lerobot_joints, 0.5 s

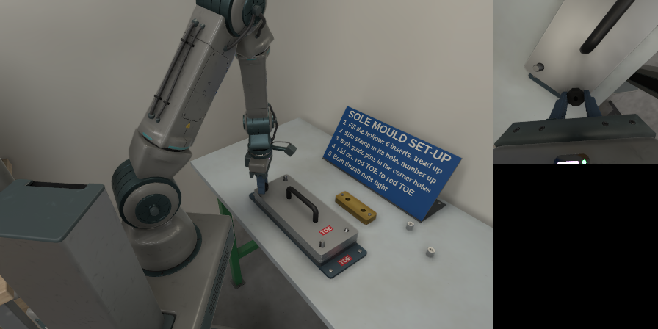R joints 52 33 26 134 -40 21 -78, 370 -173 73, 0 0 -100, -100 5 0, 30. Torso joints 581. Base. Camera -366 -315 711, 78 20 -59, 18 -98 -9
{"j1.pos": 51.8, "j2.pos": 32.6, "j3.pos": 25.6, "j4.pos": 133.9, "j5.pos": -40.3, "j6.pos": 21.0, "j7.pos": -78.3, "grip.pos": 28, "t1.pos": 581.4, "forward.pos": 0.0, "left.pos": 0.0, "turn_left.pos": 0.0}

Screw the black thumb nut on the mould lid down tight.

{"j1.pos": 52.4, "j2.pos": 32.8, "j3.pos": 26.3, "j4.pos": 133.9, "j5.pos": -41.3, "j6.pos": 21.3, "j7.pos": -80.3, "grip.pos": 38, "t1.pos": 581.5, "forward.pos": -0.1, "left.pos": 0.0, "turn_left.pos": 0.0}
